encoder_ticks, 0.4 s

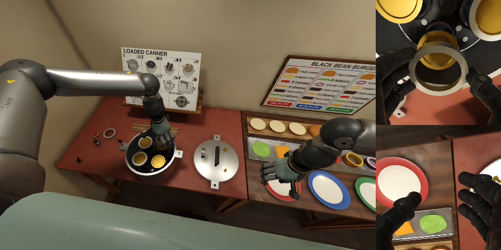R joints 106 64 -126 135 -69 -10 69, 354 -296 1009, 1 1 -100, 6 100 1, 45, tips 0 -30 145, 23 32 147, 0 32 147, -23 33 147. L joints 89 40 -107 106 -73 -4 26, 482 193 982, -2 -2 -100, 63 78 -3, 66, tips 0 42 145, 23 -35 146, 0 -42 146, -23 -35 146. Torso joints 876. Base. Camera 128 11 1594, 59 10 -80, 16 -99 0
3258,2781,611,3581,1263,1930,2838,45,0,-30,145,23,32,147,0,32,147,-23,33,147,3060,2503,834,3254,1219,1999,2346,66,0,42,145,23,-35,146,0,-42,146,-23,-35,146,876,0,0,2048

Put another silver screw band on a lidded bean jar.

3258,2781,611,3580,1263,1930,2838,45,0,-30,145,23,33,147,0,32,146,-23,33,147,3018,2505,818,3239,1254,1962,2324,51,0,16,140,23,-21,143,0,-25,144,-23,-21,144,876,0,0,2048
